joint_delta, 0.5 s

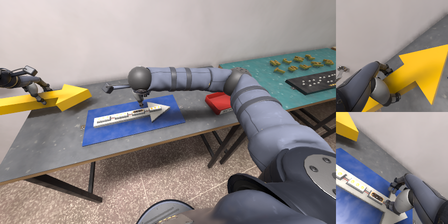R joints 80 32 -80 110 45 -92 81, 560 -90 89, 4 -1 -100, 99 -14 4, 25, tips 15 27 124, 24 67 126, 6 66 125, -10 40 67, -21 39 60. L joints 78 32 -58 51 62 -65 5, 757 302 100, 0 0 -100, -99 15 0, 49, tips 15 -14 124, 23 -78 125, 6 -78 125, -10 -42 56, -22 -42 51. Torso joints 649. Camera 122 -31 498, 60 -27 -75, -41 -91 0

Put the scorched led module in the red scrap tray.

R460466454471435533537499t500500500i500500499m500500500r500500500l500500500 L502500501499501498499486t504456486i498523495m499522493r500500500l501501501 T497
